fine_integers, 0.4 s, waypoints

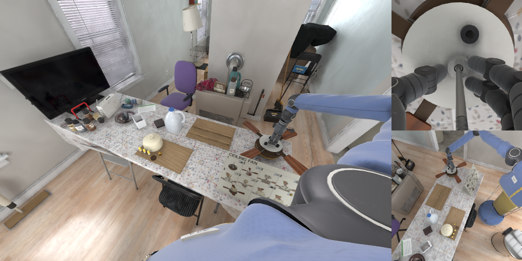R 517 -863 886, -1 0 -100, -57 82 1, 24, tips 0 -24 177, 15 22 178, -15 22 178. Base. Head -23 46. Camera 128 -43 1699, 64 -27 -72, -39 -92 -1
51669,-86269,88649,9311,-29937,-65,2364,0,-2377,17662,1517,2232,17776,-1517,2243,17756,0,0,0,-3995,7987

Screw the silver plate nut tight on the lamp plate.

51435,-86303,88577,-2474,-31232,-9,2253,0,-2384,17658,1517,2187,17765,-1517,2255,17751,-4,1,-1,-3972,7990
